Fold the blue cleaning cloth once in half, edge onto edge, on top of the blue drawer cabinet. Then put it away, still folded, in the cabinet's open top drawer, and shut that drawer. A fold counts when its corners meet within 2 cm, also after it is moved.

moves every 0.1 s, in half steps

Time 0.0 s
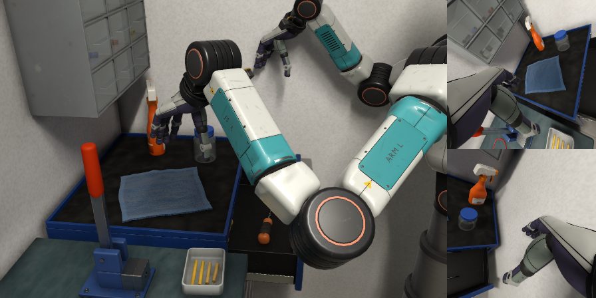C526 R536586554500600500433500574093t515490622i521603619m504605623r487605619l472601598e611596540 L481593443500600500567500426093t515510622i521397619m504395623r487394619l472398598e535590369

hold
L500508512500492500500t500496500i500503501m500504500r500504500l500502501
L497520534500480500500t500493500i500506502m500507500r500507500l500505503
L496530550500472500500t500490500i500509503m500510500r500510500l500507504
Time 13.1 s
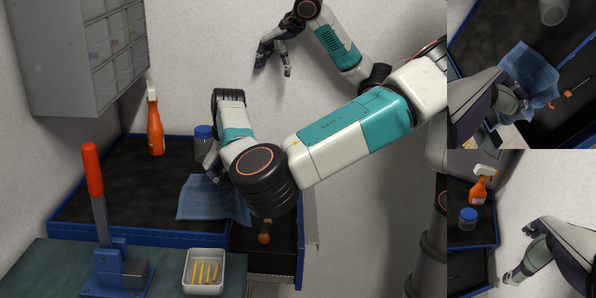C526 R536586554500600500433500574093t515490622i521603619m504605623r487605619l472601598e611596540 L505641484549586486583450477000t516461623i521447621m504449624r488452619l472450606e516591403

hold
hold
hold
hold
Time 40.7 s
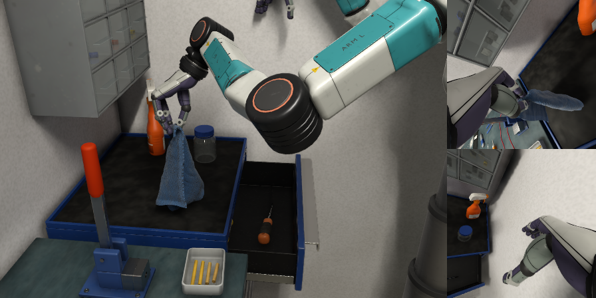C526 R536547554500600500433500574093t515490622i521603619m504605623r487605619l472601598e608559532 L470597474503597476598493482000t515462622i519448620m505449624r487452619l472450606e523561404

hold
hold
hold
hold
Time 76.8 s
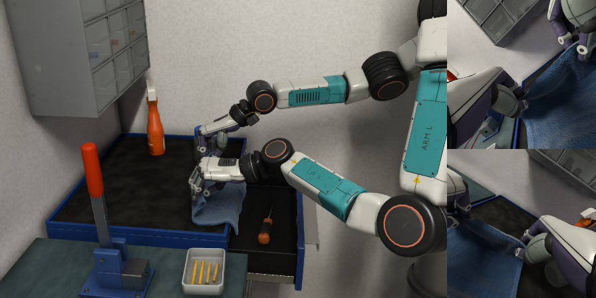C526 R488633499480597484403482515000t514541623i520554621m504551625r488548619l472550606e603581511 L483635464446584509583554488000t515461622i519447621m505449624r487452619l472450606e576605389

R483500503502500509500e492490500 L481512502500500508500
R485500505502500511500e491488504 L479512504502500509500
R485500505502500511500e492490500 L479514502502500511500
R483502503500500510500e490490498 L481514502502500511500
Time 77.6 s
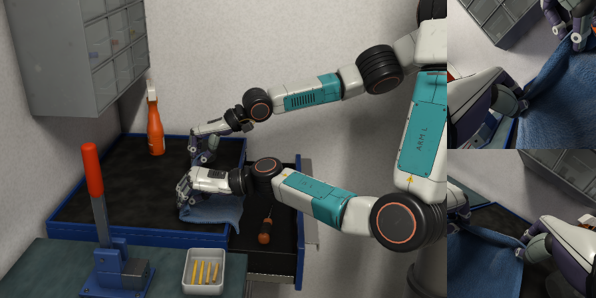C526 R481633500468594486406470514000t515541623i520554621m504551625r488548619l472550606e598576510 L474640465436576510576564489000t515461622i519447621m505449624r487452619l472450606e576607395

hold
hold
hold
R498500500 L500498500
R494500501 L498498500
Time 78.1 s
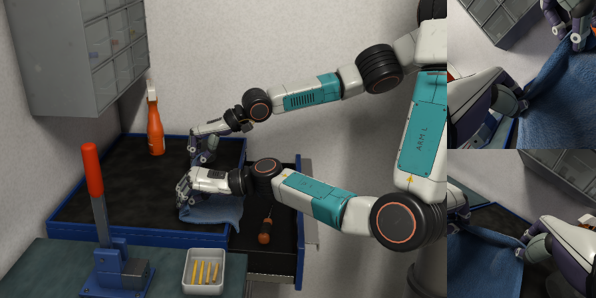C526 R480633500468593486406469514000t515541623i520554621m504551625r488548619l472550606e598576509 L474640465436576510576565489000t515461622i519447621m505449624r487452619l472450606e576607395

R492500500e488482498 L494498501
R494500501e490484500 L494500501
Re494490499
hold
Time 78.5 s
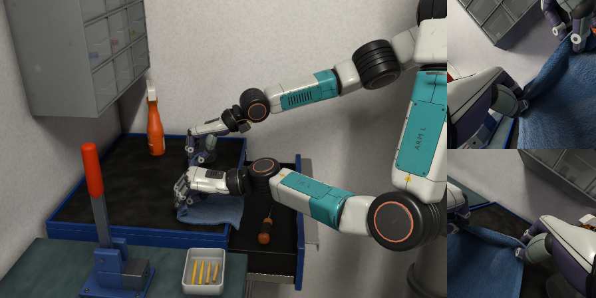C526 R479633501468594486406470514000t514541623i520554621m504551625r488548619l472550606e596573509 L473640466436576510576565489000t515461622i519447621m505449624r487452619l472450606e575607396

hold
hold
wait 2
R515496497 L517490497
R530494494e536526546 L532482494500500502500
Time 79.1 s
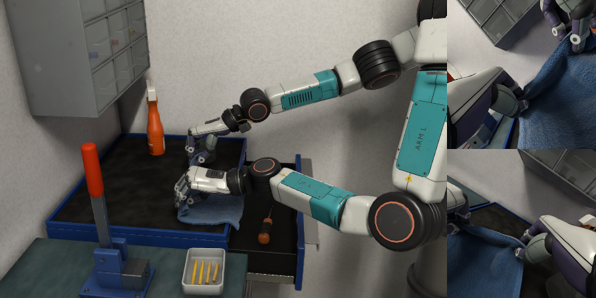C526 R480633500468594486406470514000t515541623i520554621m504551625r488548619l472550606e597574510 L474639465436576510576564489000t515461622i519447621m505449624r487452619l472450606e576607395

R540492496498500500500e538522553 L538480493
R540494496498500498500e533516547 L538482495502500502500
R536500493e531512541 L536488495502500502500
R536504491500500498500e529508538 L536494493
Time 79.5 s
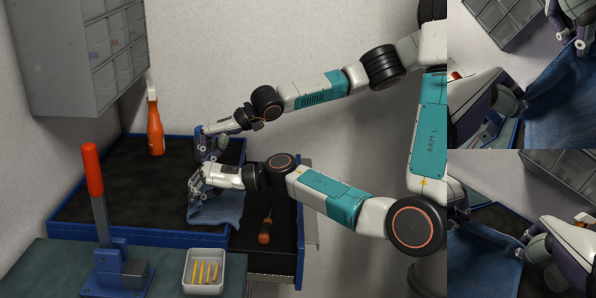C526 R488632499468594485406470514000t514541623i520554621m504551625r488548619l472550606e605578521 L482636464435575510575566489000t515461622i519447621m505449624r487452619l472450606e582607391

R540506494e528506534 L538498493500500502500
R540508494498498498500e526504532 L540504496
R538512493e523502529 L536508495500500502500
R534514495498500498500e522508521 L532508494
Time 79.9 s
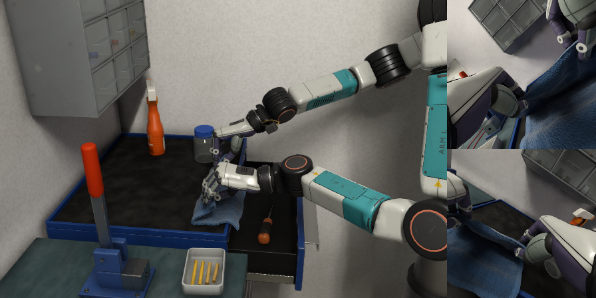C526 R497634498470594485405472514000t514541623i520554621m504551625r488548619l472550606e611580528 L490637463434575510574566489000t515461622i519447621m505449624r487452619l472450606e588606389

R529512496e522512513 L527508495502500502500
R525512495500500498500 L523508496
R523512496 L519510496
R521512496 L517510497
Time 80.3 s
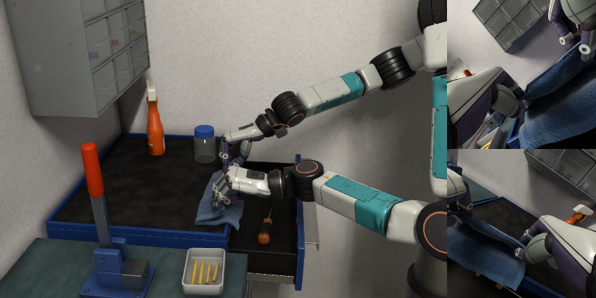C526 R503637497471594485405473514000t514541623i520554621m504551625r488548619l472550606e616582530 L495639462433574510573567489000t515461622i519447621m505449624r487452619l472450606e593606388

R521512496500500498500 L517510497
R521512496 L519512498
R521512498 L517512497
R519510498 L515508497
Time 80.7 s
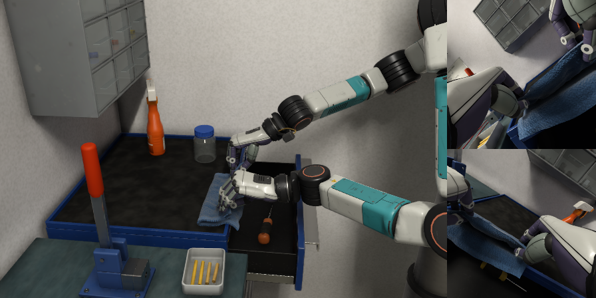C526 R507640496472595485405474514000t514541623i520554621m504551625r488548619l472550606e619585531 L499641462434574510573567489000t515461622i519447621m505449624r487452619l472450606e596606388

R511506496 L509504498
hold
R500498500
hold
hold
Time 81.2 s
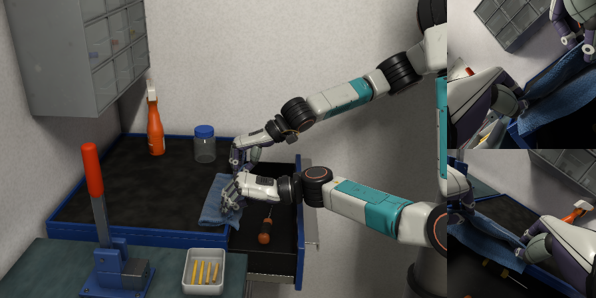C526 R509641496472595485405474514000t514541623i520554621m504551625r488548619l472550606e621586531 L500642462434574510573567489000t515461622i519447621m505449624r487452619l472450606e597606388

hold
Rt502517493i500493498m500495497r499503501l499503501 Lt503475487i501513495m500506496r500496501l499497501
Rt501496499i501510502m499514501r499514503l495515502 L502498498t501498498i502494502m499487501r499485503l496486503
R502498500t500473501i501529503m499530500r498536502l498532500 L506498499t500523501i502472503m499466502r497465502l498467500
R504498499t500463500i500534502m500533499r500537500l502534497 L508498500t499534500i500465501m500465500r500461499l500468498
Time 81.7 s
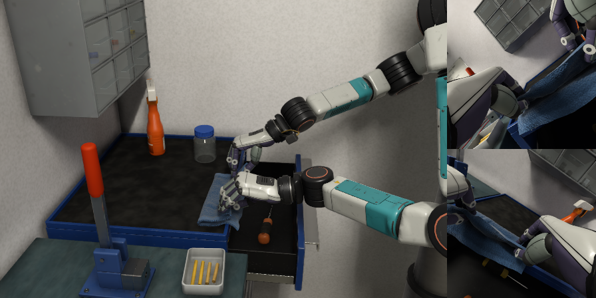C526 R509641496472595485405474514015t515535623i521565623m503565626r486564622l468566608e621586531 L501642461434574510573567489013t516464622i521437623m504435625r486436622l469435608e597605387

R504498499i500526500m501521498l504524496 L508498500t499533500i500472500m500479498r501474498l502479497
R506498499m501513497r502511497 L509498498t500517499m500489498r502489497l502488497
R506496499t500496498i500504499l501505498 L511496498r501497499l502494498
R504496499l500502499 L511496498m500497499
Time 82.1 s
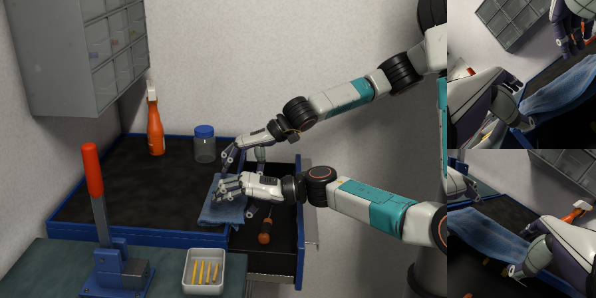C526 R510640496472595485405474514070t515505623i521590623m504589623r487590619l472590604e622586531 L502641461434574510573567489070t515495622i521410623m504411624r487410619l472411604e599605387

R504496499r500501500 L509496498
R504498499 L509498498
R504498499 L511498498
R504496499 L510496500
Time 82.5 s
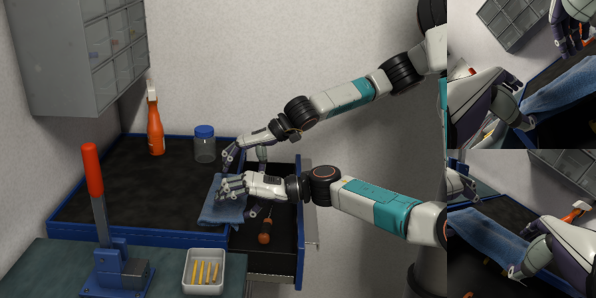C526 R511640496472595485405474514070t515506622i521590622m504590623r488591619l472591603e622586532 L504641461433574510573567489070t515495622i521410623m504410623r487409620l472410604e600605386

R506496499 L508496500
R506498499 L509498498
R504498499 L509498498
R504496499 L511496498
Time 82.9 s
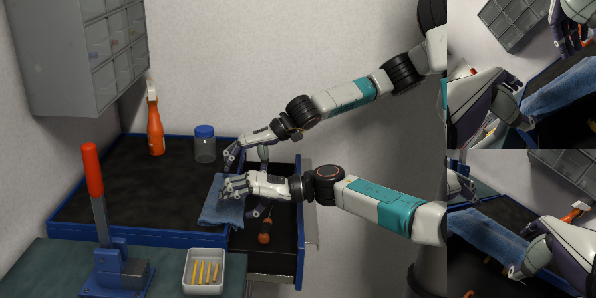C526 R512639496471595485405474514070t515506622i521590622m504590623r488591619l472591603e623587532 L506640460433574510573567489070t515495622i521410623m504410623r487409620l472410604e602604386

R506496499 L511496498
R506498499 L509498498
R506502499502500509500 L505502495501502494500
R508508502506502520500 L502504492505504487500
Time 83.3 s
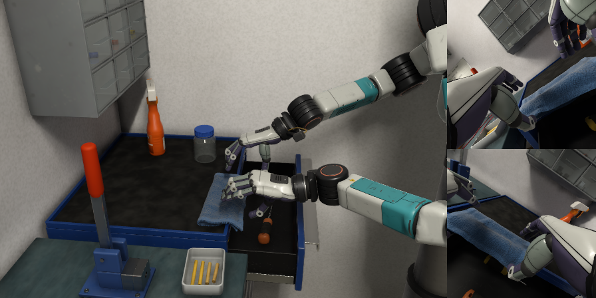C526 R513639496469594486405471514070t515506622i521590622m504590623r488591619l472591603e625588532 L508640460435575511574566489070t515495622i521410623m504410623r487409620l472410604e603604384

R510512502509502524500 L502504490506506483500
R510512502511502527500 L502504490506508483500
R510510502511504527500 L500506490507508483500
R510510502510504522500e539540457 L500506492507506485500
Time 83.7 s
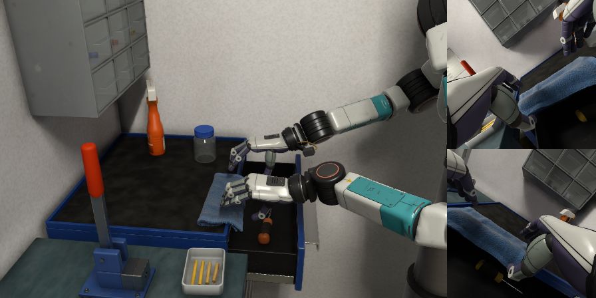C526 R514641497452587493413453513070t515506622i521590622m504590623r488591619l472591603e635598524 L509642458446582518582556488070t515495622i521410623m504410623r487409620l472410604e600601379

R506506501505502513500 L501502496
L500500498501500496500
R500500502500500502500
hold
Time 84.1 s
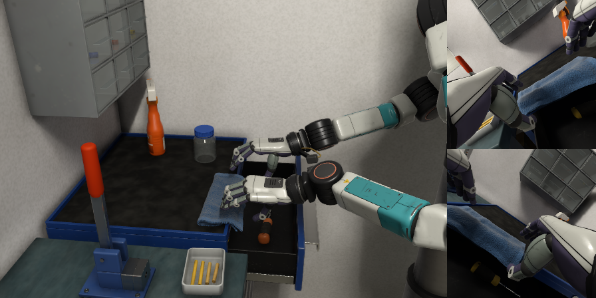C526 R515642497446584496416447513070t515506622i521590622m504590623r487591619l472591603e638601521 L509642458450584520584553488070t515495622i521410623m504410623r487409620l472410604e599600377

R500500498
hold
hold
R500508502499496504500 L499506496501500504500
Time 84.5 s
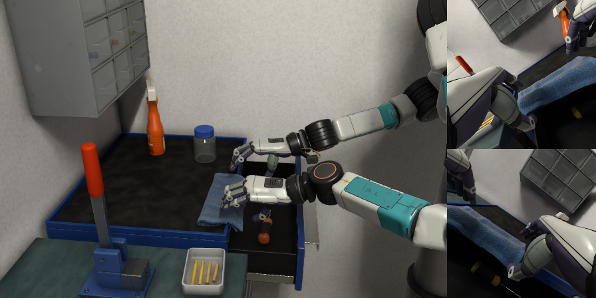C526 R515642497446584495416447512070t515506622i521590622m504590623r488591619l472591603e638601521 L509642458449584520584554488070t515495622i521410623m504410623r487409620l472410604e599600377

R502518502498492508500 L498514491500500508500
R501526504500490512500 L498520491500500510500
R498528508499490514500 L496522491502500511500
R498530508499490514500 L496522491504500513500
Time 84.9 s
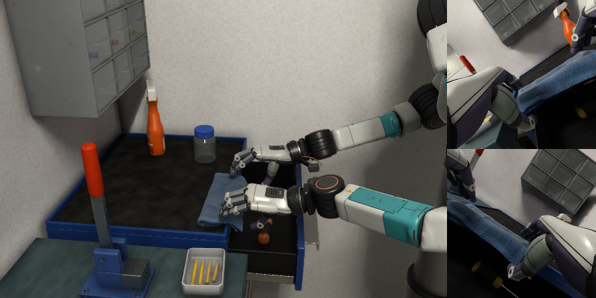C526 R514648498439579490421439507070t515506622i521590622m504590623r487591619l472591603e640604515 L508647456443579521579560489070t515495622i521410623m504410623r487409620l472410604e602601379

R496528507499492514500 L494520491502500513500
R490520508500496512500 L489514492502500511500
R483512505500498508500 L483508494502500509500
R477504504501500504500 L478502498
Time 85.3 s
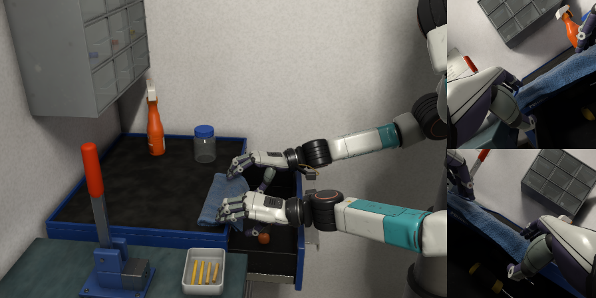C526 R511652499434574488425433504070t515506622i521590622m504590623r487591619l472591603e638606504 L504649454437575522574566489070t515495622i521410623m504410623r487409620l472410604e603602382

R477500504 L477498502
R485492503 L487492502
R496484501 L498488500
R504480501 L504484499
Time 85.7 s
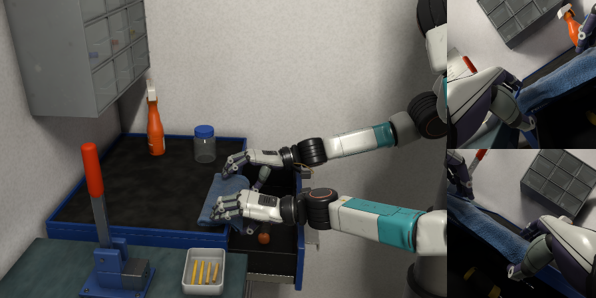C526 R509650500433574488426433504070t515506622i521590622m504590623r487591619l472591603e635605504 L502648454437575522574566489070t515495622i521410623m504410623r487409620l472410604e601603382

R510478500 L506482499
R513474498 L506482499
R511472496 L504480499
R505472497498500498500 L500480500499500496500
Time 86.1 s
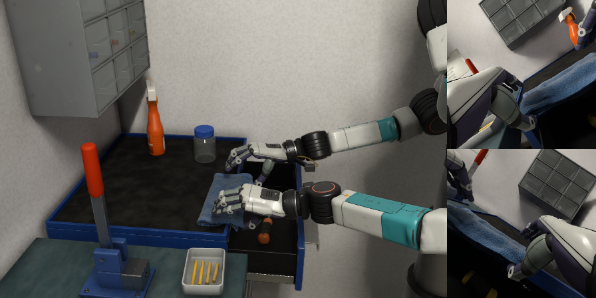C526 R511644499433574488425433505070t515506622i521590622m504590623r487591619l472591603e638605510 L503644454437575522575565489070t515495622i521410623m504410623r487409620l472410604e603602381

R498472500499500494500 L496480501499500494500
R490476500500500490500 L491482502500500492500
R488484500498500487500 L489484506498500491500
R486490499498500489500 L488486508497500493500
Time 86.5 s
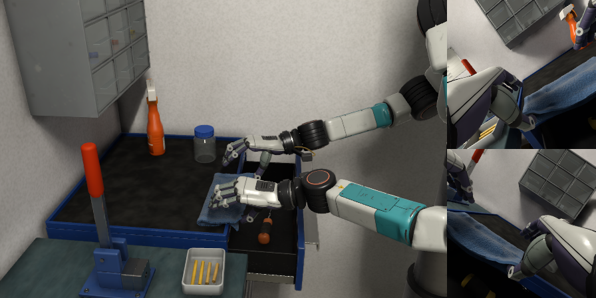C526 R509640499439578488421439505070t515506622i521590622m504590623r487591619l472591603e635600521 L501640455442579521579561488070t515495622i521410623m504410623r487409620l472410604e599601379

R484492499499500494500 L490492508499500494500
R490494498501498496500 L495494505
hold
R500498502500500500500
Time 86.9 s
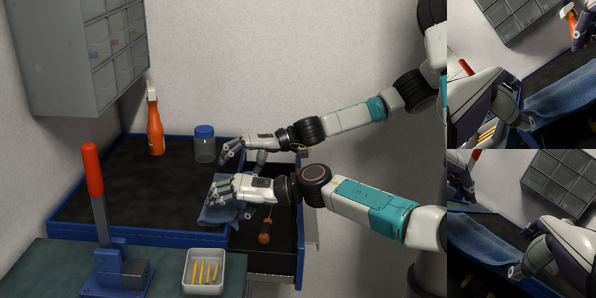C526 R507639499441580488419441505070t515506622i521590622m504590623r487591619l472591603e632596525 L500639456444580521580559488070t515495622i521410623m504410623r487409620l472410604e596601378

R500498500
hold
Ri500493500m500498500r500498500l500504499 Lt500497499i500502500m500502500r500501500l500501501
R502502500500502498500t500504500i500490500m500495500r500495500l500501500 L500502500500500498500t500494499i500505500m500505500r500505500l500504501
R502502498501504496500i500490500m500495500r500495500 L500502500499500496500t500495500i500506500m500505500
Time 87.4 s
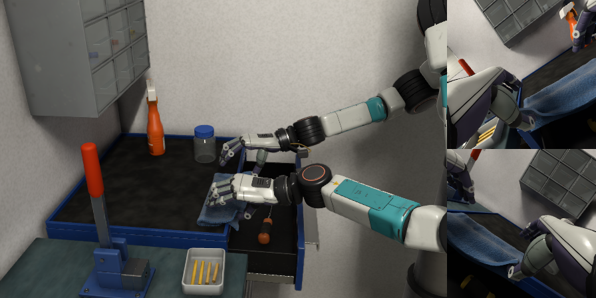C526 R507640499442580488419442505065t515506622i521584622m504589623r488589619l472593603e632596524 L500640456444580521580558488066t515492622i521412623m504412623r487411620l472411604e596601378

R502502498501506496500i500492500m500495500r500495500l500497501 L500502502499500496500i500507500m500505500r500504500l500503501
R502502498501506496500t500503500i500493500m500495500r500495500l500496501 L502502502499500496500i500508500m500505500r500505500l500499500
R502502500501506494500m500495500r500495500 L504502503499500496500t500499500i500508500m500505500r500505500l500499500
R502500500501504494500t500503500i500495500m500495500r500495500l501500500e499500496 L502502502501500496500t500498500i500507500m500505500r500505500l500503501
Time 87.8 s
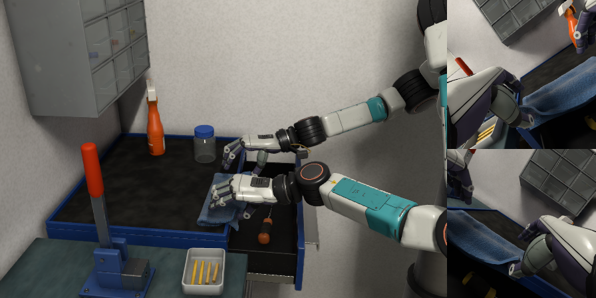C526 R508640499444582491417445509053t515511622i521575622m504582623r488582619l472589604e631596524 L501640456447582520582556488054t515489622i521422623m504419623r487417620l472413605e595601378

R502502498501502496500t500503500m500495500r500495500l500502499e498500498 L502502502501500496500t500497500i500505500m500505500r500505500
R502504498501502496500t500504500m500495500r500495500 L502502500499500496500t499496500i500504500m500505500r500505500l500504501
R502502500499502496500t500504500i500498500m500496500r500495500l500501500 L502502500499500496500t499496500i500503500m500505500r500505500l500505501
R502502500499500496500t500504500m500496500r500495500l500504499 L502502502499500496500t500496500i500504500m500505500r500505500
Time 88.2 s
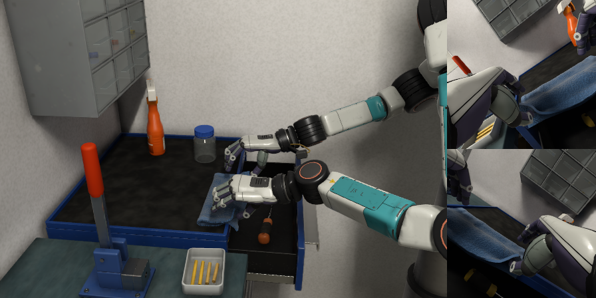C526 R508641499447584492415447510044t515515622i521572622m504576623r488576619l472591603e631596525 L501641457450584520584553488045t515485622i521427623m504425623r487423620l473418606e593601377

R502502498499500496500t500504500m500496500r500495500l500502499 L502502500499500496500t500496500m500505500r500505500l500502500
R504502499499500496500t500503500m500496500r500495500l500499501 L504502501499500496500t500496500i500503500m500504500r500506500l500501500
R504502499501500496500t500503500m500496500r500495500l500498501 L504502499499500496500t500496500i500503500m500504500r500506500l500503501
R504502499501500496500t500503500m500496500r500495500l500501500 L504502499501500494500t500495500i500503500m500504500r500506500l500507501
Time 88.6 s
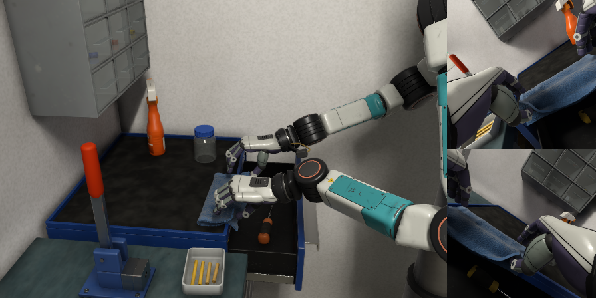C526 R509642499449586492414450510037t515519622i521571622m504571623r488570619l472591603e630595526 L502642457453586519586550487035t515481622i521431623m504430623r487430620l473421607e592600377

R504502499499500496500t500504500m500496500r500495500l500498501 L504502499t500495500i500503500m500504500r500506500l500510501
R504502499499500494500t500504500i500504500m500496500r500495500l500496501 L504502499499500496500t500495500i500503500m500504500r500506500l500509501
R504502499t500504500m500496500r500495500 L506502499499500496500t500495500i500503500m500504500r500506500l500507500
R504502501499500496500t500504500m500496500r500495500 L506502499499500496500t500495500i500503500m500504500r500506500
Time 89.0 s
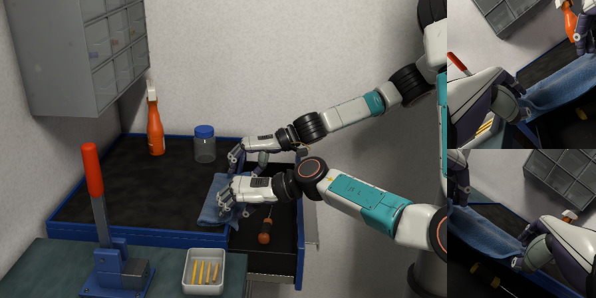C526 R510642499452588491412453510032t516523622i521574622m504566623r488564619l472588604e629593528 L503642457456588519587547487025t515475622i521435623m504436623r487438620l472432608e592600376

R504502499499500496500t499504500i500503500m500496500r500495500l500501500 L506502499499500496500t500495500i500503500m500504500r500506500l500501500
R504500499499498496500t499504500i500502501m500496500r500495500l500502500 L504502499499500496500t500494500i500504500m500504501r500506500l500502500
R506502499499498494500t500504500m499496500r500495500 L504502499499500494500t500494499i500504499m500505500r500506500l500505500
R506502501t500504500m499496500r500495500l501497501 L504502501t500494500i500504499m500505500r500506500l500506500
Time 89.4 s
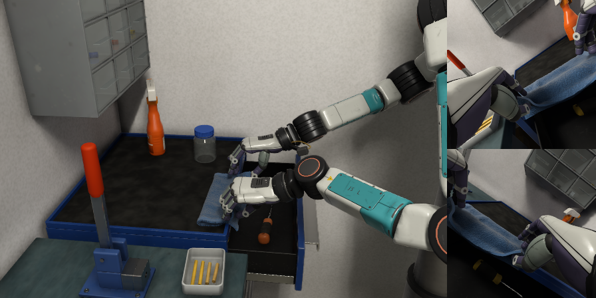C526 R511643498456589490410457510026t515528622i521577623m504561623r488557619l472589604e628591530 L504643456459589518589544487014t515468622i521440622m504441623r487445620l472435608e591599375

R504502499501500496500t500504500m500496500r500495500l501496501 L506502501499500496500t500495500m500506500r500506500l500505500
R504502499499500496500t500504500m500496500r500495500l500496501 L506500499499500496500t500496500i500499500m500505500r500505500l500506500
R504498499t500504500m500496500r500495500l500497501 L504498499t500495500m500505500l500506499
R502498500500500498500t500504500m500496500r500495500l500499500 Lt500495500m500506500l500506499
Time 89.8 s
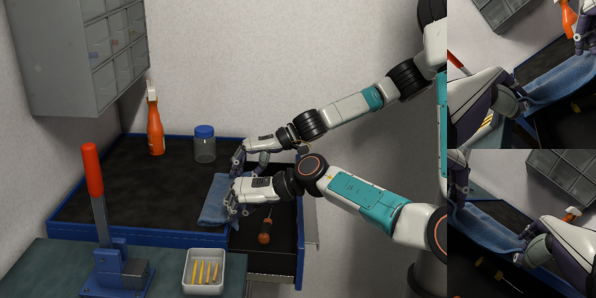C526 R512643498458590490409459510019t515532622i521576623m504556623r488551620l472585606e628591531 L505643456461590518590541487004t515463622i521440622m504447623r487451620l472443608e590599375

R495494503t500504500m500496500 L500494502500500498500t500495500m500506500
R487488505501500496500m500495500l500498501 L497490504499500496500t500494499l500501500
R485492505499500496500t500503500m500495500l500501500 L495494505499500496500t500493499i500495501
R485498505499500496500t500503500m500495500 L497500504499500496500t500492499l500503499
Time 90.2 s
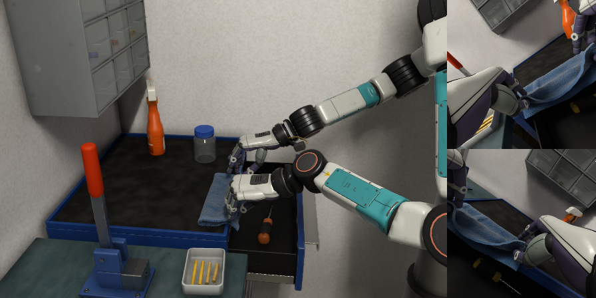C526 R510642499460591490408461510013t515536622i521576623m504551623r488548620l472583606e625588532 L504642457463591517591539487002t515461623i521439622m503450625r487452620l472446607e588599375

R493504503t500504500l500498501 L502504502t500495499r500499500
R500506502t500505500l500496501 L502504500t500491496i500502500m501505497r500498500l500501500
Rt500505499l500495501 L502504500t501486493i500506499m501507496
Rt500506499l500495501 Lt501482491i500508498m501509495
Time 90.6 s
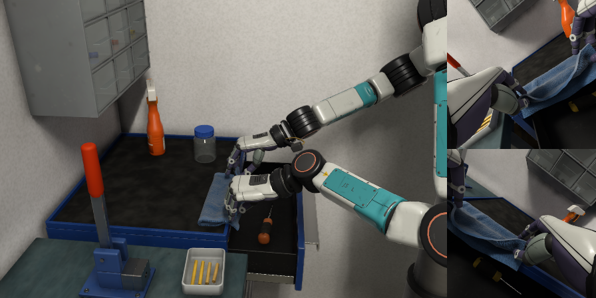C526 R509643500461592490408462510010t516538623i521576623m503550624r488548620l472581607e624587532 L505643458464592517592538487000t516457622i521438623m504449625r487450620l472448607e588599375

Rt499506499 Lt501484493m501509496
Rl500497501
Rt499506499l500495501
R500498500t500507499 L500498500
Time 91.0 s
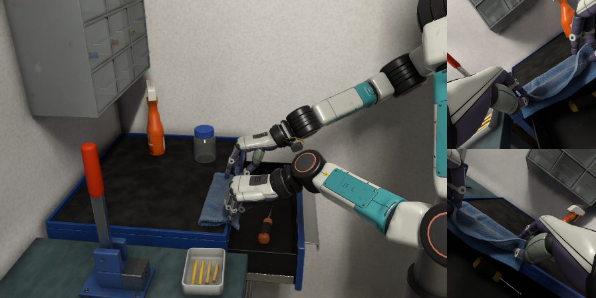C526 R509643500461592490408462510009t515540623i521576623m503551624r488548620l472576608e624587532 L505643458464592517592538487000t517455621i521439622m503449625r487450620l472448607e588599376

R496492501t500505498i500494500m501496498r500507500l501494500 L496490501e487496493
R489484502t500510495i500491499m501493497r500506500l501493500 L492482500
R484478501t501516492i500488498m501491496l500491500 L485478501
R481476502t501517492l500490500 L483476503
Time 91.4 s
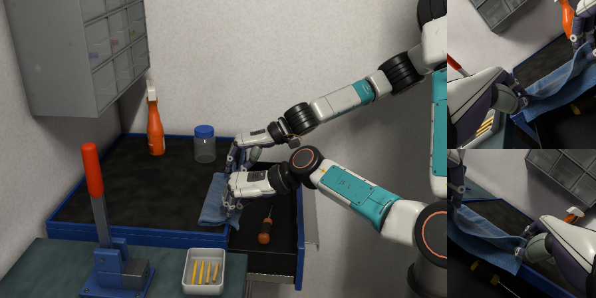C526 R507640500461592490408462510000t517544621i521568622m503551624r488553619l473567608e622586532 L503640458464592517592538487000t517455621i521439622m503449625r487450620l472448607e585598375

R483482503l500489499 L485482503
R487492502t499510495l500492499 L489494502
R494504501 L496504499
R502514500l500498500 L504514499
